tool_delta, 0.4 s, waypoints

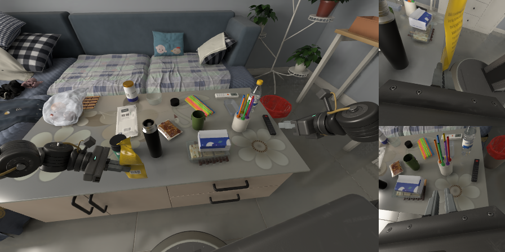R 353 392 392, -26 70 66, 93 0 36, 14. L -225 495 272, 88 48 8, 11 -3 -99, 2. Base. Camera 1098, 0 71 70, 100 0 0

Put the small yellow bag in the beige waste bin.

R500500499500500500500 L529494485502502503503 B500500500
